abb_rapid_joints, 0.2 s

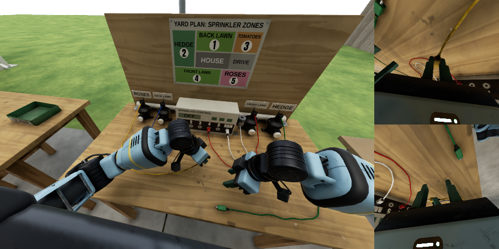R joints 83 46 -72 131 67 -77 12, 387 -102 99, 15 36 -92, -93 37 -1, 44. L joints 68 20 -57 111 50 -89 25, 457 -4 80, 22 -40 -89, 72 69 -13, 15. Torso joints 446. Base. Camera 172 14 543, 71 12 -69, 17 -99 0
T_ROB_R: MoveAbsJ [82.5,46.1,-71.8,131.0,67.2,-77.5,11.8], vmax, fine, tool0;
T_ROB_R: g_MoveTo 43.7;
T_ROB_L: MoveAbsJ [68.4,19.6,-56.8,111.1,49.6,-88.6,25.4], vmax, fine, tool0;
T_ROB_L: g_MoveTo 14.8;
Set_torso [445.7];
Set_base [0.0,0.0,0.0];

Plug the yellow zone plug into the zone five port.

T_ROB_R: MoveAbsJ [81.4,49.5,-72.5,135.4,69.3,-76.5,4.6], vmax, fine, tool0;
T_ROB_L: MoveAbsJ [69.6,14.7,-56.2,104.2,45.2,-88.2,31.6], vmax, fine, tool0;
T_ROB_L: g_MoveTo 0.0;
Set_base [-0.1,0.0,0.0];
